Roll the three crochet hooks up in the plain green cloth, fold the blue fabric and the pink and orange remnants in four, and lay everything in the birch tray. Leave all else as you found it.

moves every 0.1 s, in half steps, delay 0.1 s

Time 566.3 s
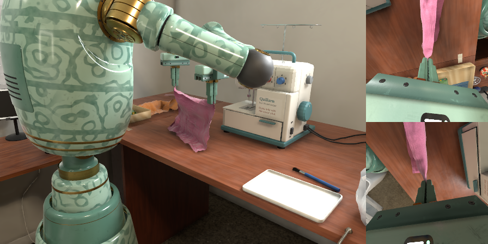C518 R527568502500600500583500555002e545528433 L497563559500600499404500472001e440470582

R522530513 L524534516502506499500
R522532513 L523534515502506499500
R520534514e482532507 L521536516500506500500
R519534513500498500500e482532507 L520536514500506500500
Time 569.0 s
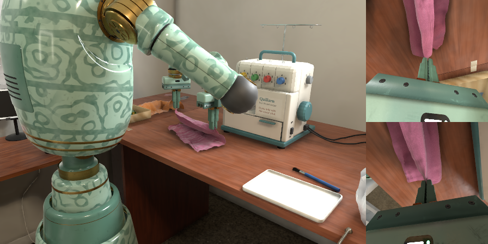C518 R527591502500600500586500552002e536543429 L496586558500600500403500475001e446485583

R484520487500502500500 L479526484500498500500
R484522487 L481528484500498500500
R485524489 L484528487500496500500
R487524490 L484530490
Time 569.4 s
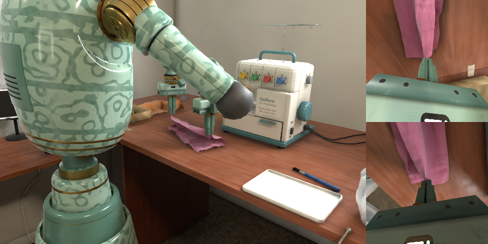C518 R524596499500600500586500551002e533546427 L492592555500600500404500473001e447488582

R488524492500502500500 L485530489500498500500
R489524491 L487530490500496500500
R489524491 L488530492
R492518494 L491524492500498500500
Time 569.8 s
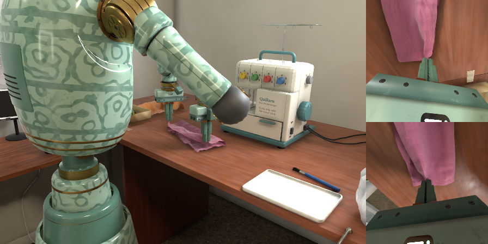C518 R521601497500600500587500550002e530548425 L489599553500600500404500471001e448492581

R495512497500502500500 L493516495
R497506497 L496508498
hold
hold
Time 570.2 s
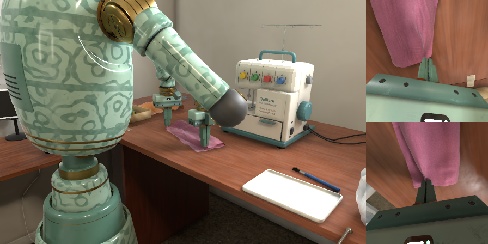C518 R521603496500600500587500549002e529549424 L488602552500600500405500470001e449493581

hold
R496500498500500500526 L495500497500500500526
R490502495 L490500495
R485502492 L486498496
R481502490 L483498496e489502512
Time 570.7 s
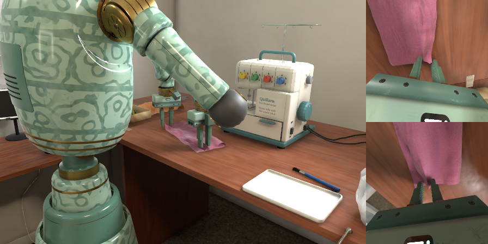C518 R519604496500600500587500549028e529549423 L486602551500600500405500470027e449493581

R478502490 L483498496e486506514
R478500490 L486498499e488508513
R480498488 L489496499
R480496488 L489496499
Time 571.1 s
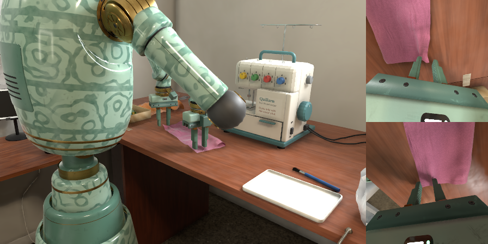C518 R515604493500600500587500549028e528550421 L483602551500600500405500470027e446494584

R485490492 L489490499e492496506
R489484493 L492484499500502500500e486496514
R495480497 L496480501500504500500e485498516
R496478498 L497480500500506500500e488496510
